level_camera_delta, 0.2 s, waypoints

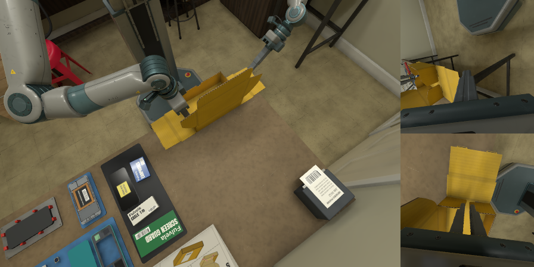R -99 649 338, 16 99 6, -55 4 84, 14. L 200 726 600, -59 71 -39, 59 71 39, 0. Base. Camera 718, -5 93 35, 100 6 0

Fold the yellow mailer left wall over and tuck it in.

R499508499500500501502 L487486492500500500501 B500500500
